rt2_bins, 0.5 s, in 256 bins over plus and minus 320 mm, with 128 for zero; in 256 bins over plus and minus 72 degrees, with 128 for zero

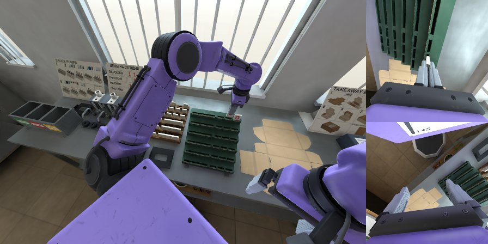R 258 -75 381, 0 0 -100, 0 100 0, 94. L 602 171 233, 0 0 -100, 86 51 0, 7. Base. Head 43 51. Camera 106 52 695, 46 43 -78, 68 -73 0

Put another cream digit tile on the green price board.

0 128 128 128 128 128 128 0 128 128 125 128 128 128 255 128 128 128 128 128
